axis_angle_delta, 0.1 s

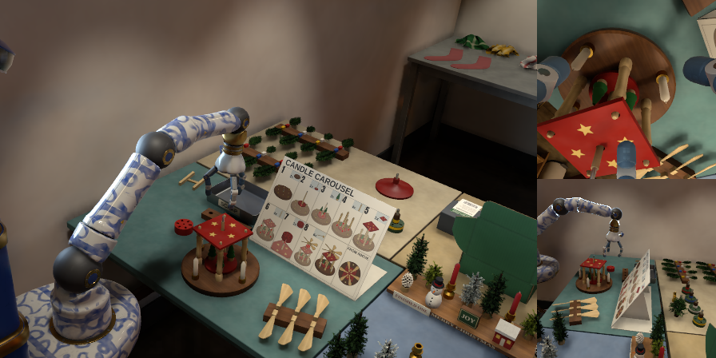R 615 32 941, -11 0 -99, 47 -88 -5, 94, tips 0 -55 147, 48 28 146, -48 28 146. Base. Camera -565 -992 1937, 69 51 -51, 63 -77 9

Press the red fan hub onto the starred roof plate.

position: -0.9 5.1 -1.2; rotation: 0.02 -0.60 0.80 2.5; gripper: 9.5; thumb: 0.0 0.0 0.0; index: 0.0 0.0 0.0; middle: 0.0 0.0 0.0
base: 0.0 0.0 0.0
